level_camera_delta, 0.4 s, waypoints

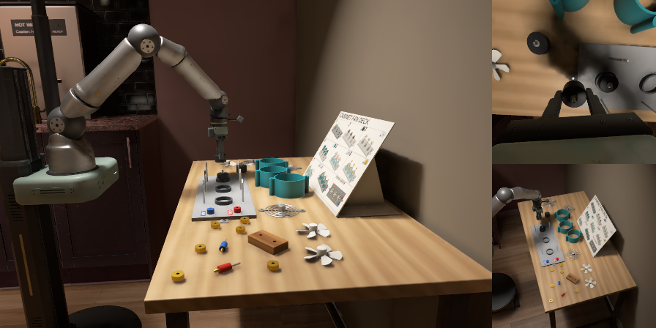R -110 278 1359, 0 100 0, 22 0 -98, 45. Camera 374, 0 23 97, 100 2 0

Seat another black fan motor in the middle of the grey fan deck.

R516492356500511500490
